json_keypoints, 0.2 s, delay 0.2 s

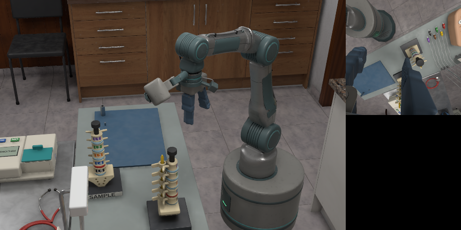R 377 269 1227, 1 0 -100, 69 72 1, 80. Base. Camera 614 1538 2044, -12 -84 -53, -99 14 0
{"arm": {"points": [375.7, 268.5, 1347.3, 342.1, 232.8, 1227.0, 410.9, 304.9, 1227.7]}, "base": [0.0, 0.0, 0.000]}

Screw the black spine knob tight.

{"done": true}
